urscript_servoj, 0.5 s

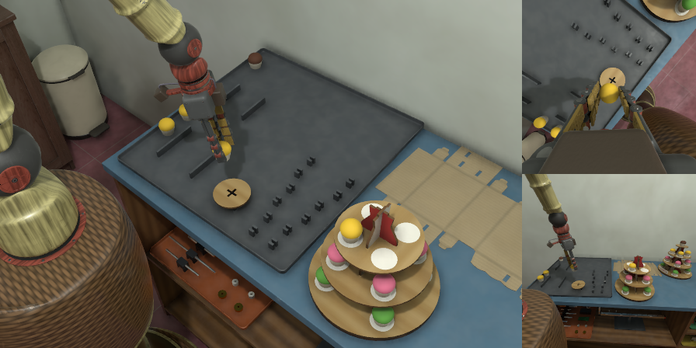R joints 11 4 20 129 -17 21 56, 429 -102 973, 11 -12 -99, -78 -63 0, 40. Torso joints 254. Base. Camera -144 -846 1899, 45 50 -74, 68 -73 -7
servoj([0.1848, 0.0711, 0.3453, 2.2457, -0.2900, 0.3615, 0.9702])
rq_move(178)
set_torso([0.254])
set_base([0.000, 0.000, 0.0000])

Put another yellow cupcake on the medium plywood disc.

servoj([0.4437, 0.1192, 0.2612, 2.1242, -0.1787, 0.4868, 0.6284])
rq_move(179)
